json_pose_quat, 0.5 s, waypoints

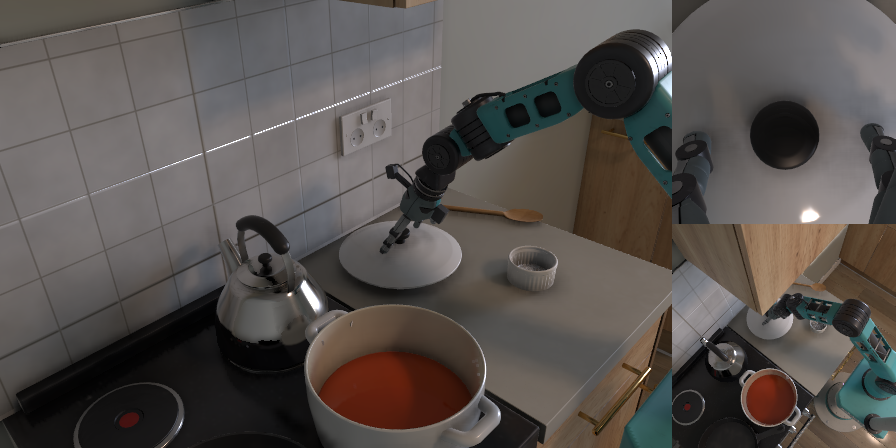R 640 74 70, 43 5 -90, 12 -99 1, 96, tips 0 -56 125, 19 80 114, 0 55 125, -19 83 111. Camera -37 840 693, 65 -57 -50, -68 -73 -5
{"arm": {"position": [0.640, 0.074, 0.070], "rotation": [0.011, -0.973, -0.061, -0.222], "gripper": 0.096, "thumb": [0.000, -0.056, 0.125], "index": [0.019, 0.080, 0.114], "middle": [0.000, 0.055, 0.125], "ring": [-0.019, 0.083, 0.111]}}

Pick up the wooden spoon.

{"arm": {"position": [0.634, 0.073, 0.081], "rotation": [0.011, -0.973, -0.061, -0.221], "gripper": 0.100, "thumb": [0.000, -0.057, 0.121], "index": [0.019, 0.086, 0.108], "middle": [0.000, 0.055, 0.123], "ring": [-0.019, 0.087, 0.109]}}
